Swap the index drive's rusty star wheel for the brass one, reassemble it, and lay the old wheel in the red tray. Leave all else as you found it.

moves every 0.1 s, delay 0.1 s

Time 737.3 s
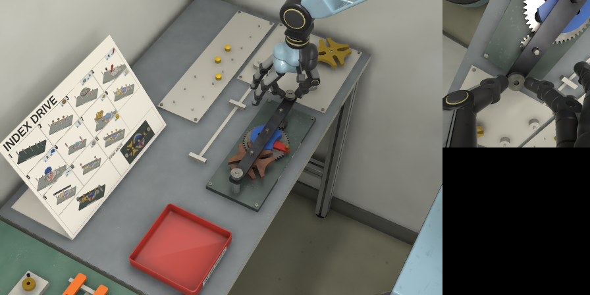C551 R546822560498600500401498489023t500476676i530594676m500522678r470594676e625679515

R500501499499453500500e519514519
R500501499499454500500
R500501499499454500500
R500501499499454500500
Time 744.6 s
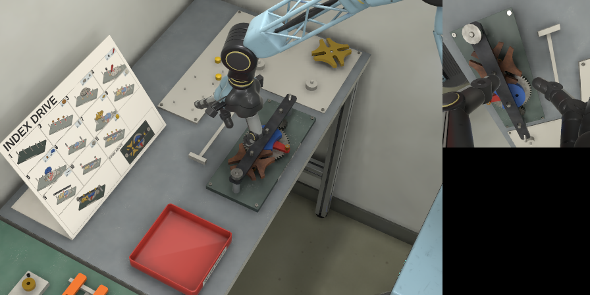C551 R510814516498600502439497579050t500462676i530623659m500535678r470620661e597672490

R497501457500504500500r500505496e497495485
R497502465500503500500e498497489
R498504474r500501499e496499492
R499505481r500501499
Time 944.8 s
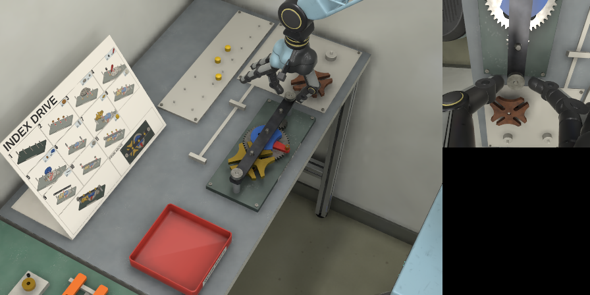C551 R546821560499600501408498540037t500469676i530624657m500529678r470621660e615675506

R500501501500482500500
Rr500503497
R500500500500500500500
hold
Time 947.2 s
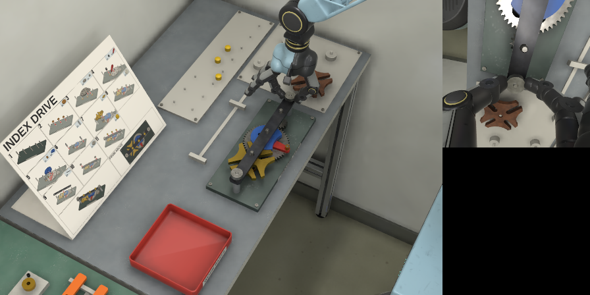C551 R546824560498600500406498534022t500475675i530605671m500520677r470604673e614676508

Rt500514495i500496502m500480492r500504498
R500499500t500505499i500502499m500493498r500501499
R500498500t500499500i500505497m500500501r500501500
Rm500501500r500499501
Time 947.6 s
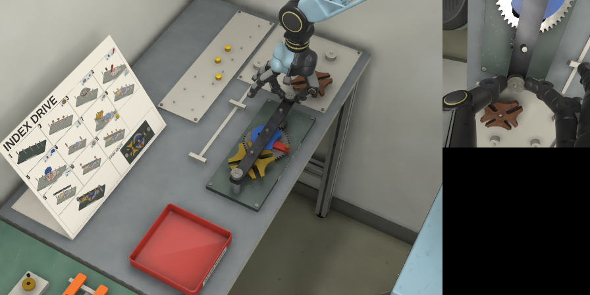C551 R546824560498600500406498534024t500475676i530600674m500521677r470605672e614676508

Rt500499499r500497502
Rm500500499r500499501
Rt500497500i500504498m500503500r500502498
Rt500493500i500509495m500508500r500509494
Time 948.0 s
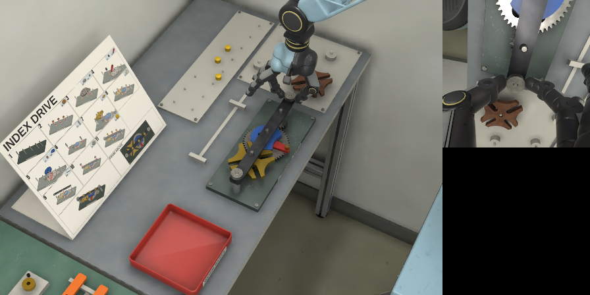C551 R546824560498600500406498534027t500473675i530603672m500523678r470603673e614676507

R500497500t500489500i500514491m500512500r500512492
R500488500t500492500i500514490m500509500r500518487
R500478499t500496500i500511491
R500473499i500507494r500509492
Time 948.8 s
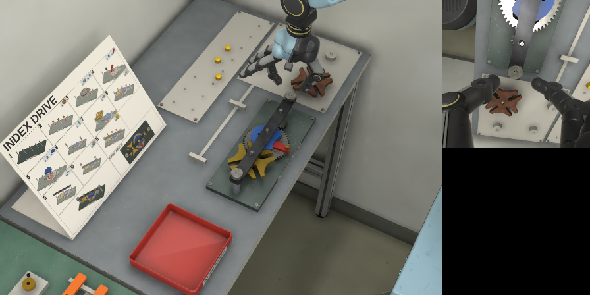C551 R546812560498600501406498534048t500463675i530625657m500534678r470619662e618671501

Rr500504496
Rt500500501r500502498
Rt500492504m500508503
Rt500474506m500526505
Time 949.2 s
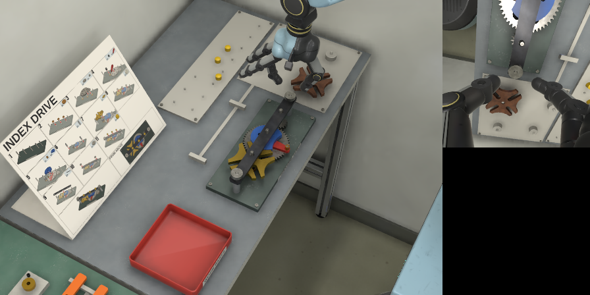C551 R546812560498600501406498534048t500463675i530625657m500534678r470624657e618671501

Rt500456503m500540503
Rt500453497m500543498
Rt500467495m500532495
hold
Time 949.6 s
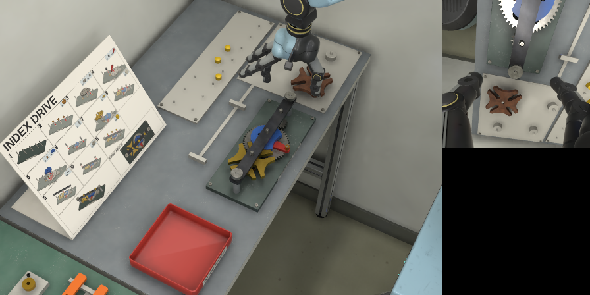C551 R546812560498600500406498534136t500420680i530625657m500579681r470625657e618671501

Rt500492497
hold
R499500501t500499499m500499500
R492502509t500503499m500495500
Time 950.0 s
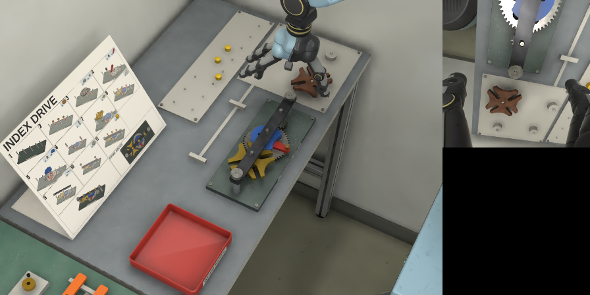C551 R546812560498600500406498534153t500409676i530625657m500590678r470625657e617671501

R484504518t500507500m500492500
R475507527500501500500t500509500m500490500
R470509534500503500500t500510500m500490500
R465512538500505500500t500509499m500490499e476530532
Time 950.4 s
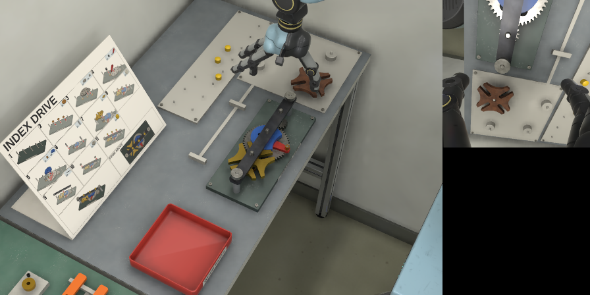C551 R539813567498600500406498535143t500415676i530625657m500581679r470625657e613676507

R462515541501506500500t500507499m500490499e473534532
R462518542501507500500t500506500m500490500e470538530
R462521541501507500500t500506500m500489500e469541528
R463522540501506500500t500508500m500489500
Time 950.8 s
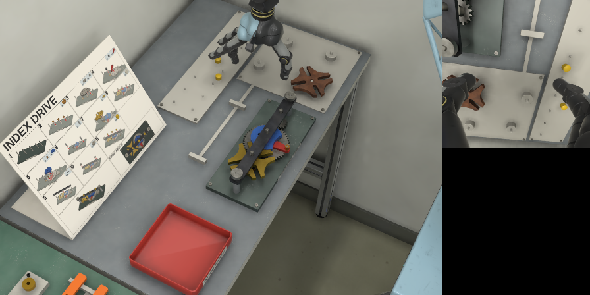C551 R521821586499600499410499544118t500426676i530625657m500567678r470625657e598696525

R464522539502505500500t500508500m500488500
R467520536502503501500t500508499m500489500
R471518532t500508500m500489500
R476516527t500509500m500489495
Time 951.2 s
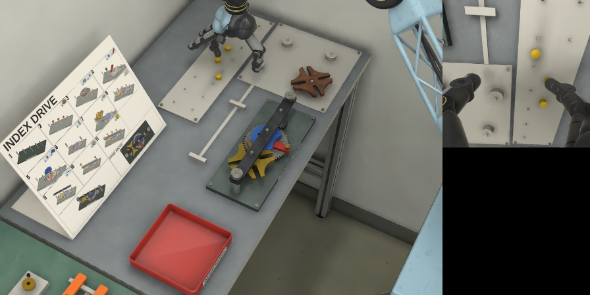C551 R508829601500600500413500550098t500433676i530625657m500554678r470625657e588711532

R479515522t500509500m500488489
R484514517t500510500m500489485
R490512512t500510500m500490487
R495507505t500509498m500495492
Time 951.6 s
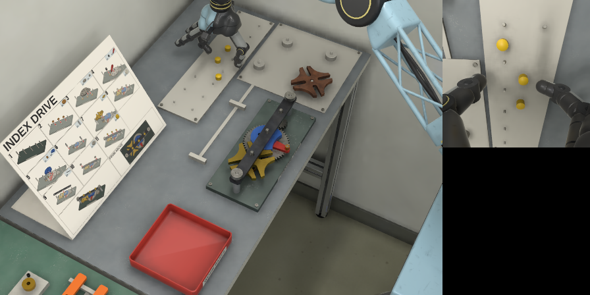C551 R498836612499600500413499550069t500444676i530625657m500537665r470625657e578729537

Rt500510493m500496497
R500499500t500511488m500496499
Rt500511485m500497500
Rt500510488
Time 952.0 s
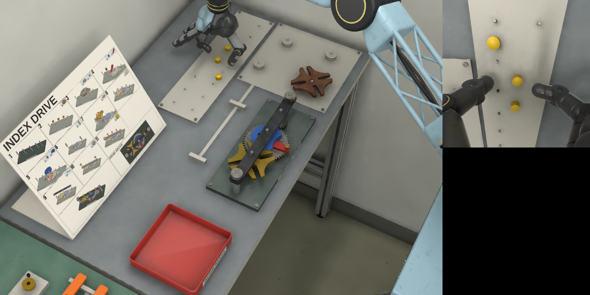C551 R497837612499600501413498550053t500456670i530625657m500532660r470625657e578729537

Rt500507495
R499506501t500499504i500499501m500495498r500498502
R498515503t500495504i500500499m500498500r500500499
R497519504t500499498m500496500r500500499
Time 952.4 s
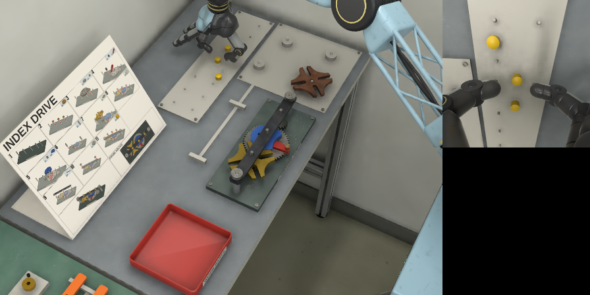C551 R497839613499600501413498550040t500464661i530624657m500528659r470624657e577731538

R498516502t500504496i500501499m500496501r500501499
R500510500
R500504501t500503499m500496500
R500503501t500505500m500495500
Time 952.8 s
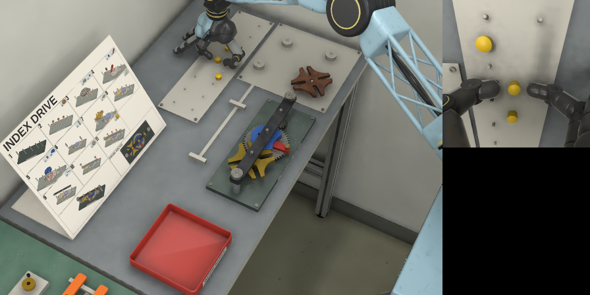C551 R497844614499600501413499550035t500466658i530622659m500524660r470625656e576735539

Rt500506500
Rm500496501
Rt500505501m500496501
Rt500504501m500496501
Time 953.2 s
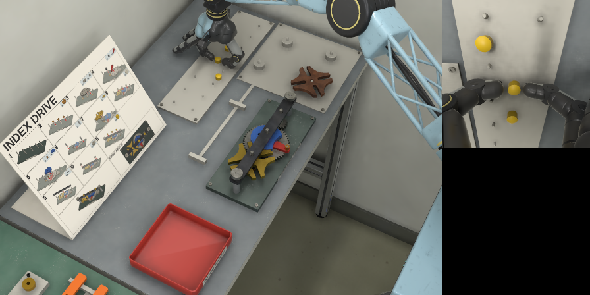C551 R497845614499600501413499550026t500471657i530623659m500519660r470625657e576735539

Rt500504500m500495500
Rt500505500m500495500
Rt500505500m500495500
R500498500t500500501m500499500
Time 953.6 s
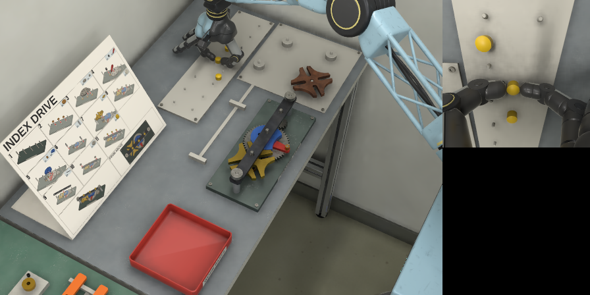C551 R497845614499600501413498550016t500475657i530623659m500514660r470625657e576734539

R500490500t500502499i500500499m500495497r500497503
R502479494t500505497i500496503m500490494r500493506
R504468485t500508496i500493506m500488493r500493506
R508470471i500493505r500492506e515459487
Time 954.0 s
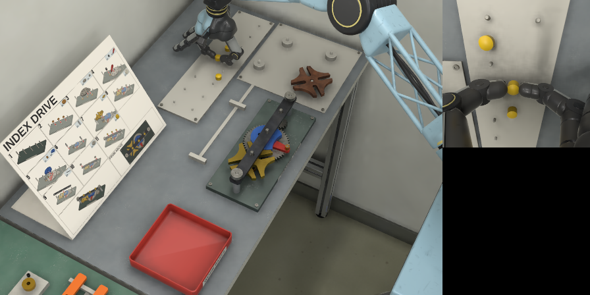C551 R497840613499600501413498550014t500476657i530619662m500513659r470622659e577731538

R511479457t500509497i500495504m500487494r500492506
R514485447i500495503r500492506
R514486442i500494504r500492505
R515486441r500492505
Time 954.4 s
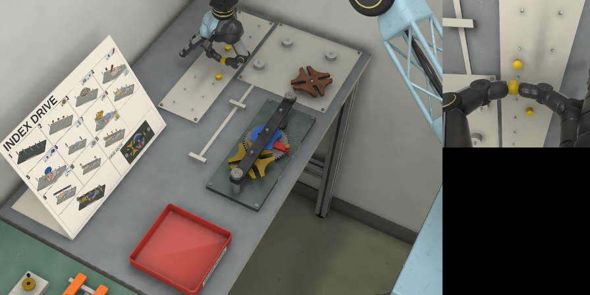C551 R501830596498600502413498550012t500477657i530611668m500512659r470612667e584711530

R515486441i500494503r500492505
R515487440r500492505
R515487440t500508496i500496502
R515488440i500494503e514469471
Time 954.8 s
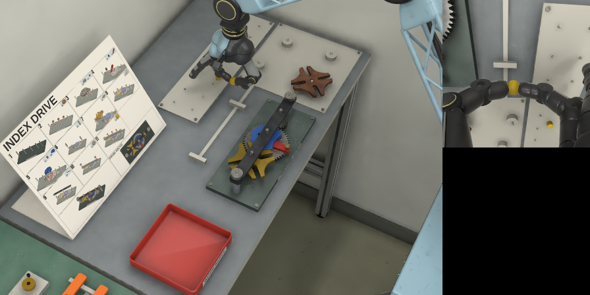C551 R508824566498600502413497550012t500477657i530603673m500512660r470602674e591688512

R513490439
R511494439
R509497440i500497501
R508498444
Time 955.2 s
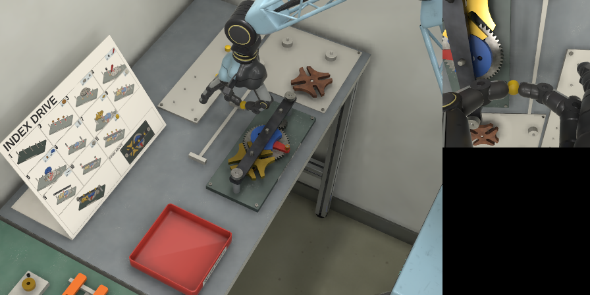C551 R514820540498600502413497550012t500477657i530598675m500512660r470600675e596676498

R507499449i500497501
R506501456
R505502464
R504505473
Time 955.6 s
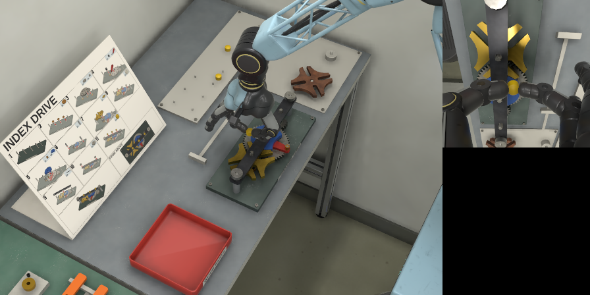C551 R517820520498600502413498550012t500477657i530595676m500512660r470600675e597671490

R502509483
R501510492
hold
R500501499
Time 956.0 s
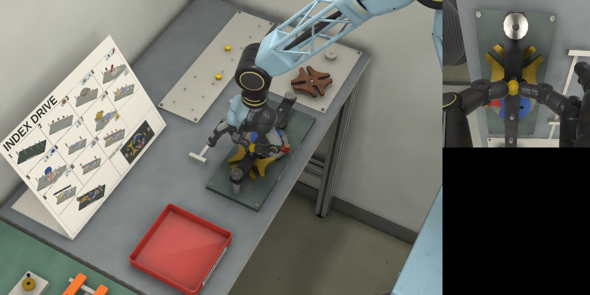C551 R518824512499600501413498550012t500477657i530595676m500512660r470600675e595671487

hold
R500500500t500509496m500487493
R501500501
R501502503
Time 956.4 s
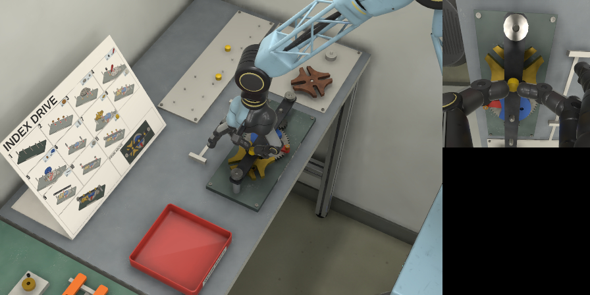C551 R518824512499600501413498550010t500478658i530595676m500511659r470600675e595671487

R501503504
R501504503
R500500500
R500500501
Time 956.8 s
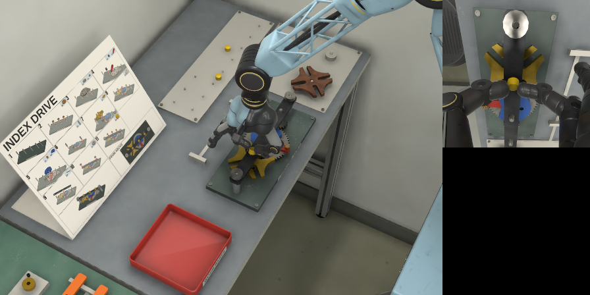C551 R518824513498600501413498550010t500478658i530595676m500511660r470600675e595671488

hold
hold
hold
hold
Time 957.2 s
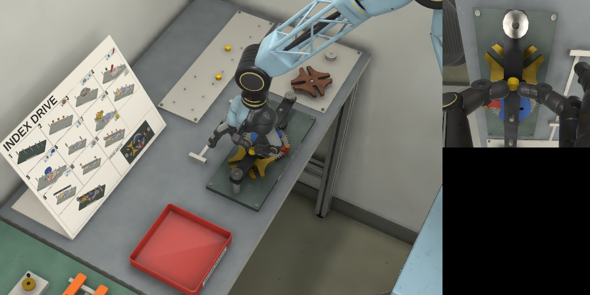C551 R518824513499600501413498550010t500478658i530595676m500511660r470600675e595671488

R501499501
R501498501
R501498501
hold
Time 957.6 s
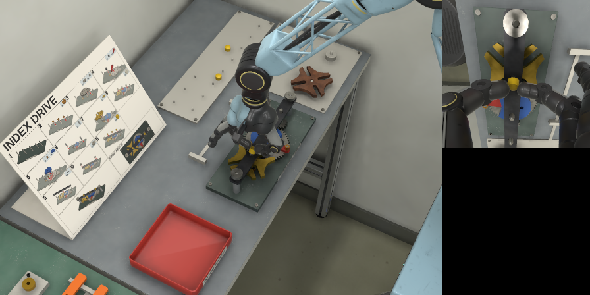C551 R518824513499600501413498550010t500478658i530595676m500511660r470600675e595671488

hold
hold
R500501501
R500503501
R501504501
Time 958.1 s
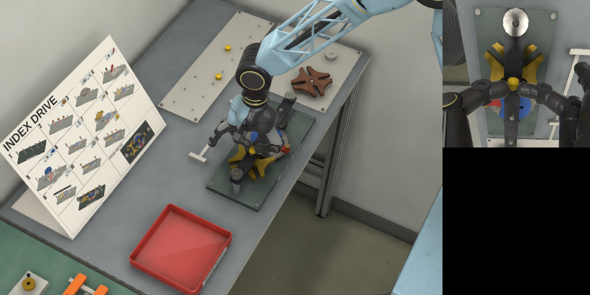C551 R518824513498600501413498550010t500478658i530595676m500511660r470600675e596671488

R501505500
R500500500
hold
hold
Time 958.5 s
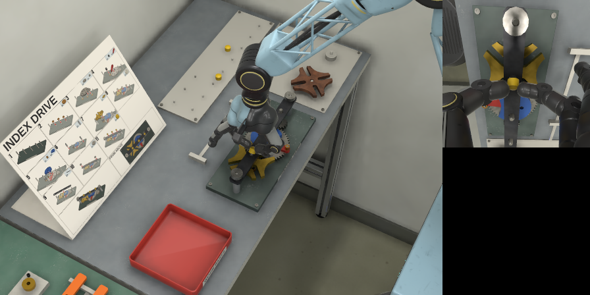C551 R518824513499600501413498550010t500478658i530595676m500511660r470600675e595671488

hold
hold
hold
R500499500
R500497500
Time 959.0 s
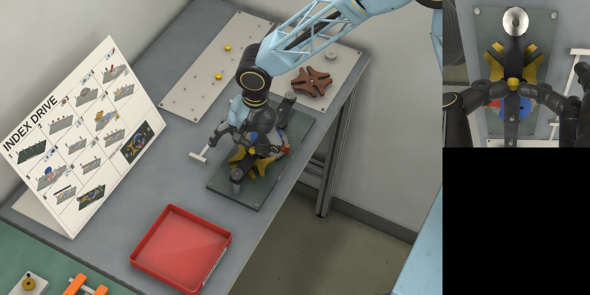C551 R518824513499600501413498550010t500478658i530595676m500511660r470600675e595671488

hold
hold
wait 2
R500501500
R500503500
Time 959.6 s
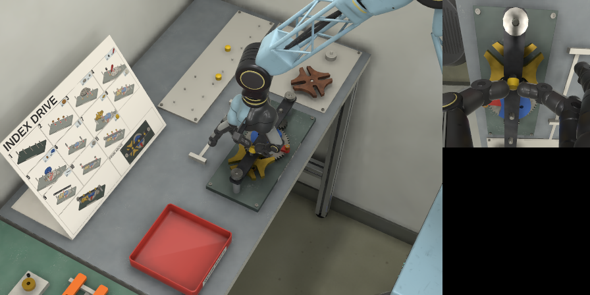C551 R518824513499600501413498550010t500478658i530595676m500511660r470600675e596671487

R500505500
R500505500
R500500500
Rt500509495m500487494
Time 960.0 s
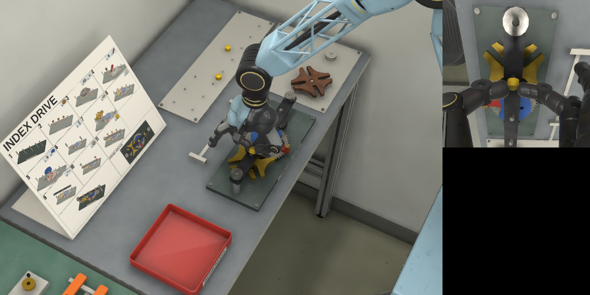C551 R518825513498600501413498550010t500478658i530595676m500511660r470600675e595671488

hold
hold
hold
hold
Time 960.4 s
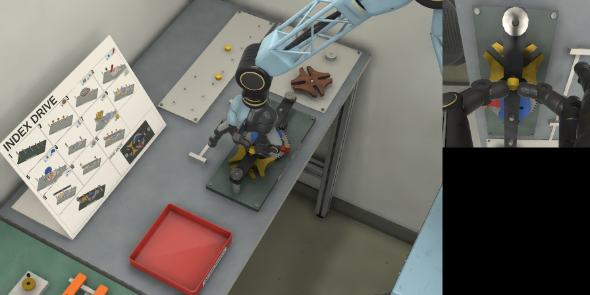C551 R518824513499600501413498550010t500478658i530595676m500511660r470600675e595671488

R500499500
R500498500
R500498500
hold
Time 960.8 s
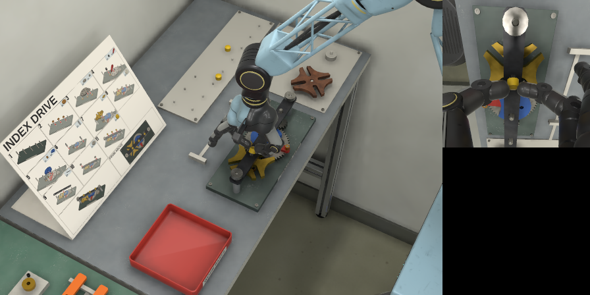C551 R518824513499600501413498550010t500478658i530595676m500511661r470600675e595671488

hold
R500498500502500499500
R500496499504500497500
R499495498508500495500
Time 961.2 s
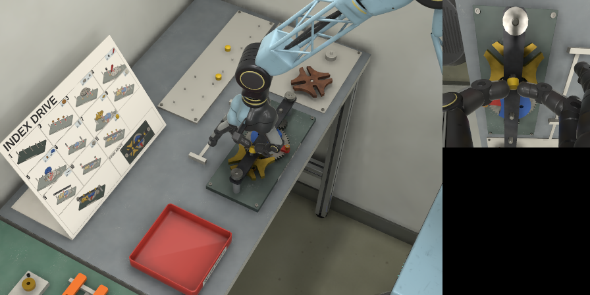C551 R518824513499600502413498550010t500478658i530595676m500511661r470600675e595671487

R499496498512500493500
R499497497514500492500
R498497497515500492500
R498498498513500493500
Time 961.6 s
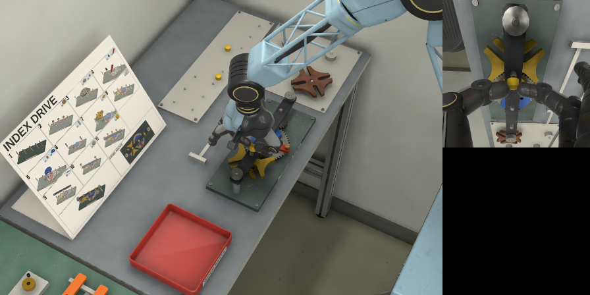C551 R518822513508598517413499550010t500478658i530595676m500511661r470600675e589670478

R499499498510500494500
hold
R500500500502500499500
hold
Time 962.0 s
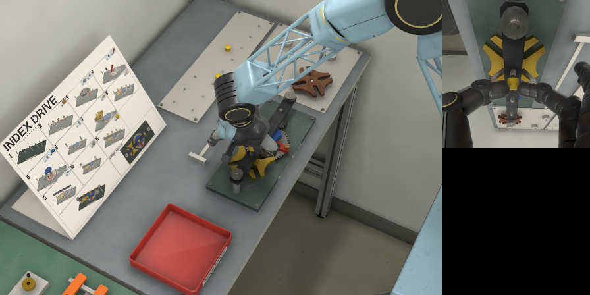C551 R518821512516594530413499550010t500478658i530595676m500511661r470600675e583671472

hold
R500501499501500500500
R500502499504500498500
R499503498507500496500
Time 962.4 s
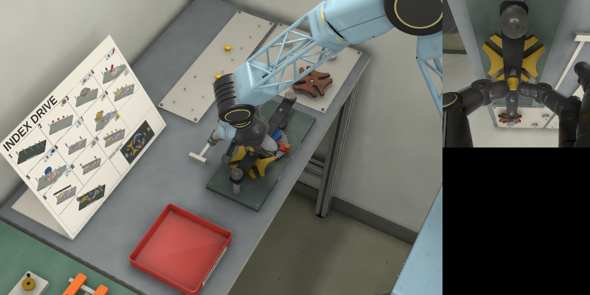C551 R518821512516594531413498550010t500478658i530595676m500511661r470600675e583671471

R497504497508500495500
R498504498509500495500
R499504498510500495500m500486492
R498503497510500495500
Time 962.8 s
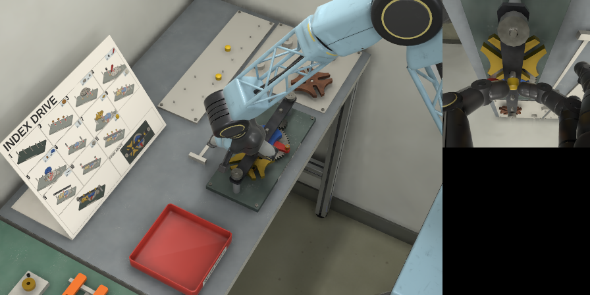C551 R517823512522589541413499550010t500478658i530595676m500511661r470600675e576674468

R498503497508500496500
R499504499505500497500
R500504500503500498500
R500505500502500498500
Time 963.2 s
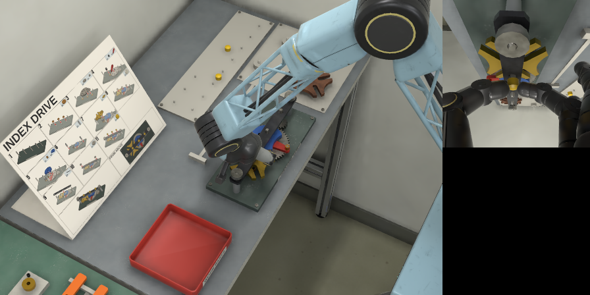C551 R517824511528582551413498550010t500478658i530595676m500511661r470600675e569678463

R500504500
hold
hold
hold
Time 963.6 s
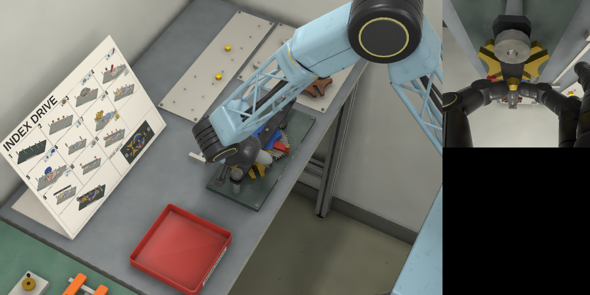C551 R517826511529581552413499550010t500478658i530595676m500511661r470600675e568679463

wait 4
R500502500
R500504500
R500505500
R500506500
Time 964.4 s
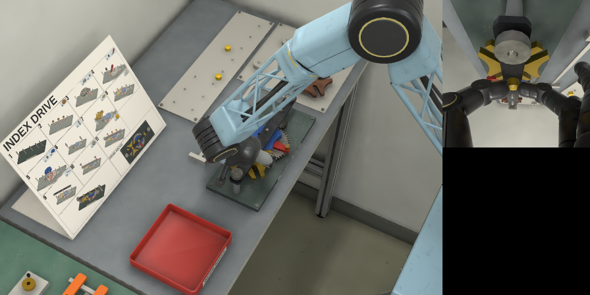C551 R517826511529581552413499550010t500478658i530595676m500511661r470600675e567679463

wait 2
R500503500t500504498m500493496
R500500500t500501500m500499500
Rt500499500m500501500
hold
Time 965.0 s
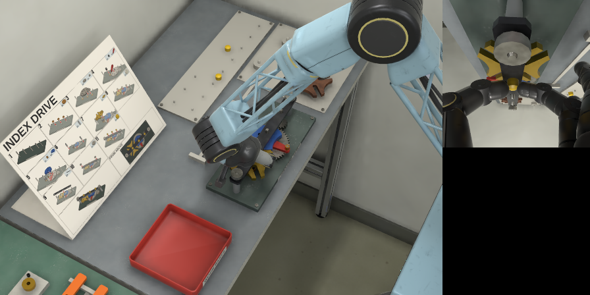C551 R517826511529581552413499550010t500478658i530595676m500511661r470600675e567679463

Rt500498500m500502500
Rm500502500
Rt500495500i500511494m500507500r500509494
Rt500493500i500517491m500512500r500514491
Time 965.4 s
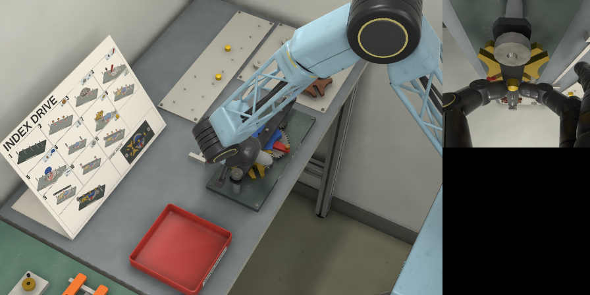C551 R517826511529581552413499550014t500476658i530595676m500513661r470600675e567679463

Rt500491500i500517490m500513499r500519487
R500498501t500491501i500516490m500512499r500516489
R499488504t500494501i500513490m500507500r500511491
R499479511499500501500t500498500i500510492r500506495
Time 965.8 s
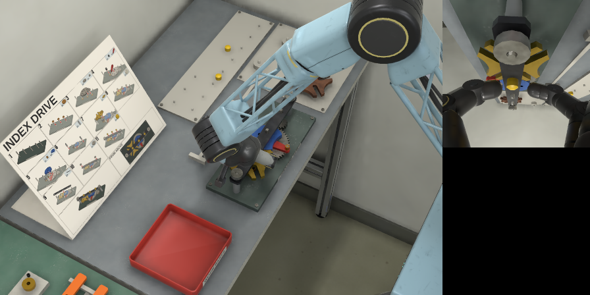C551 R517824512529581552413499550039t500466658i530619662m500528660r470621660e569678463

R497478527496500503500t500501500i500505496
R495484544492500504500t500503500i500503497r500502498
R495491554488500506500i500505496e515497522
R495496557485500509500e510499519
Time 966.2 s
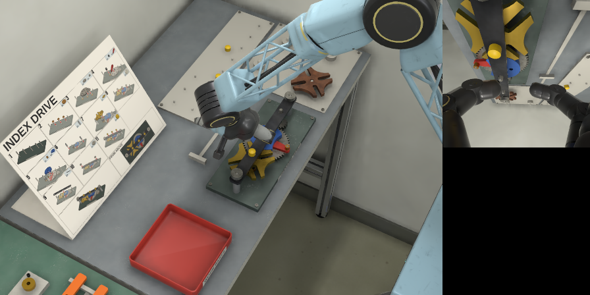C551 R515817528524587542413499550038t500468658i530622659m500529660r470624657e576675470

R493499557484500510500e504504522
R492503559484500510500e499510528
R489509559484500511500e494518535
R487514557483500511500e490525541
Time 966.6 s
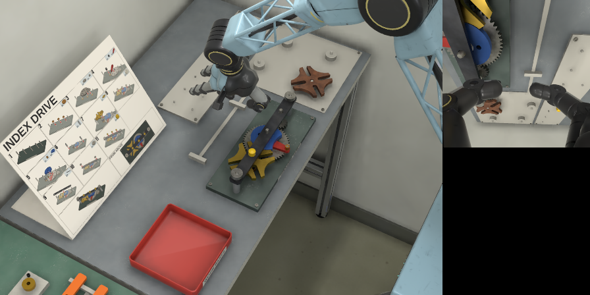C551 R512818550513596523413500550038t500468658i530624657m500529660r470624657e576677478

R484518556484500510500e489532548
R482522556487500509500e492538554
R483523553492500506500e494540551
R485521548497500503500e492539541
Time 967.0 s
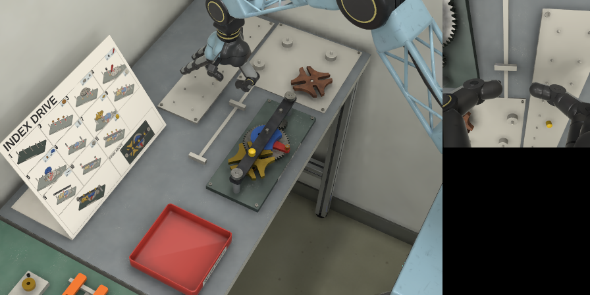C551 R504827577500600501413500550038t500468658i530624657m500529660r470624657e570696504

R486519541e490535530
R488517534e490531523
R490516527e492526518
R493515519500500501500e494521513
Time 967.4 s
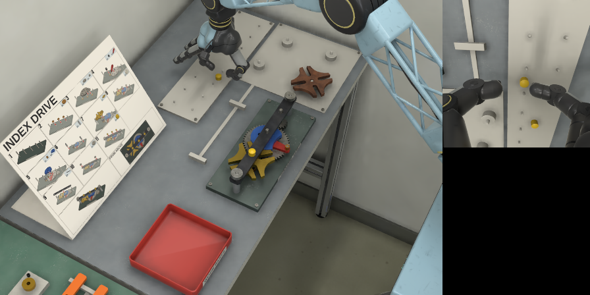C551 R499833591500600500413499550038t500468658i530624657m500529660r470624657e567707513

R496511511
hold
hold
hold
